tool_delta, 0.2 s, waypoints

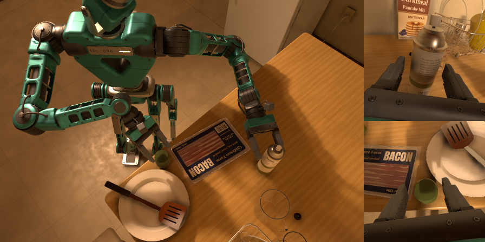R -90 863 354, 53 70 -48, -68 0 -74, 64. L 280 835 335, 24 18 -95, -97 0 -25, 71. Camera 1866, -1 88 48, 100 1 0

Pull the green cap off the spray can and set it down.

R511499458500500500500 L516500460500500500500
